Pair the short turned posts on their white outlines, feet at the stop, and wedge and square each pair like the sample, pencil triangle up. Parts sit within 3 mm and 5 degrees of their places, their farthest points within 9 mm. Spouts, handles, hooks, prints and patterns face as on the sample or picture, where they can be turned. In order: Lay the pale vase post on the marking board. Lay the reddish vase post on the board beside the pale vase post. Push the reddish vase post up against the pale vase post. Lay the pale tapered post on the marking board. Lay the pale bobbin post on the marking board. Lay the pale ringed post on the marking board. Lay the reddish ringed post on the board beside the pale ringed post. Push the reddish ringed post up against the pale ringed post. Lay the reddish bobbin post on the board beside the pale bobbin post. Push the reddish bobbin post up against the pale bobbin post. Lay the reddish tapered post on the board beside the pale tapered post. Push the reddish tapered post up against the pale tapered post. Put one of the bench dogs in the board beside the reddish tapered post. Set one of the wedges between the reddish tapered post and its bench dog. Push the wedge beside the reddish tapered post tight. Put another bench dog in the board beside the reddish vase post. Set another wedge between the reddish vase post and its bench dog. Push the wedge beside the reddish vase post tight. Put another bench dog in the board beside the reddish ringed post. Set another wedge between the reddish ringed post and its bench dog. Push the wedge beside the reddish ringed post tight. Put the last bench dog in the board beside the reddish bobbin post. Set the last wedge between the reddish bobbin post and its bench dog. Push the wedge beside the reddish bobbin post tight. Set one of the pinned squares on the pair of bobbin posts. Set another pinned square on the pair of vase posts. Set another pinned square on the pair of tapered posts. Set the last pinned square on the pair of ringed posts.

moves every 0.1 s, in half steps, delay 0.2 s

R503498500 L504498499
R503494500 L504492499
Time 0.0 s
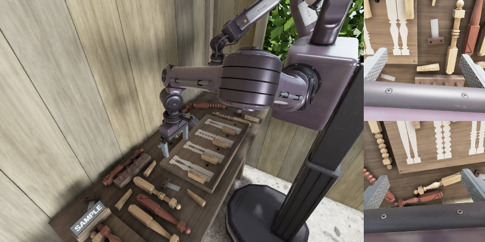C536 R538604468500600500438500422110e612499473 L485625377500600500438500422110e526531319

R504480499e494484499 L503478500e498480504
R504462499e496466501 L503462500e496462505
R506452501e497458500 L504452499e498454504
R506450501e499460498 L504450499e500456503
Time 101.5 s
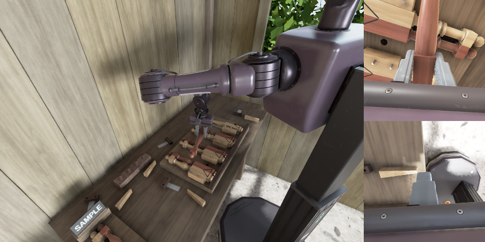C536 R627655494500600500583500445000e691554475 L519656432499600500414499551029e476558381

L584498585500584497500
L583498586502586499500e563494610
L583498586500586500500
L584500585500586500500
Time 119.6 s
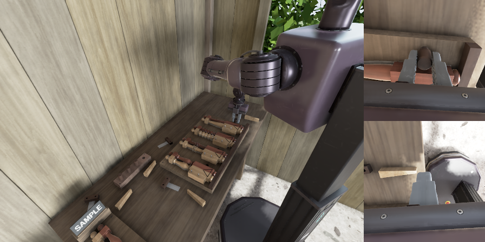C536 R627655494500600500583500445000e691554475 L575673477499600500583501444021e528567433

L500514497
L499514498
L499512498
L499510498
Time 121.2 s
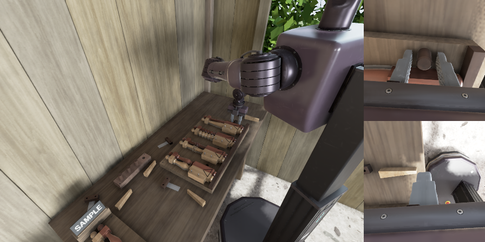C536 R627655494500600500583500445000e691554475 L575676477500600500582500443036e529569433

R471506504 L495464493
R448516510 L484440487500498500500
R430528512500500500540 L469424480500496500503
R432546511500500500540 L448432468500494500500
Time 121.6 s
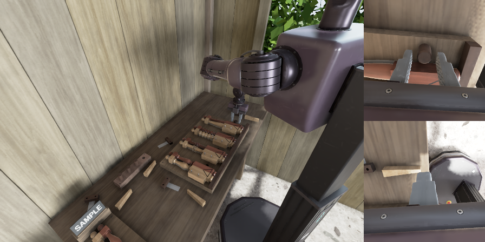C536 R621658496500600500583500445000e684555478 L573668476499600500583501444036e524565433

R447560508502500499540 L437448459500494500500
R472552502502500499540 L449470465500494500500
R493534500501500502540 L466486475
R502516499501500502540 L485494486
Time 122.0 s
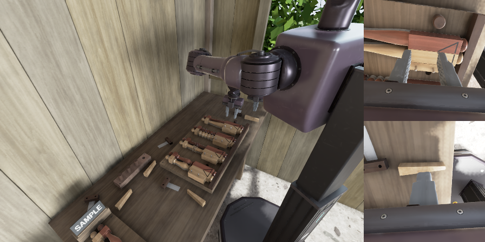C536 R609668498501600500584499445000e673560483 L563657470500600501585501447039e512558429

R502504499501500502540
R499498498501500502540 L499500498
R499498498500500500540
R498498497500500500540
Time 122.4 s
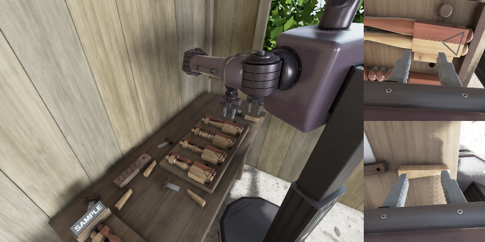C536 R610671498500600500583500445056e671563483 L560656468499600500585501448039e507557426

R498498497500500500532
hold
hold
hold
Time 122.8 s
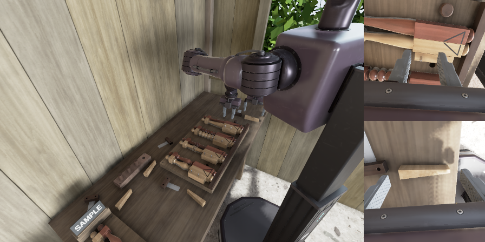C536 R609671498500600500583500445110e671563483 L559656468499600500585501448039e507557426

hold
hold
R498496497
hold
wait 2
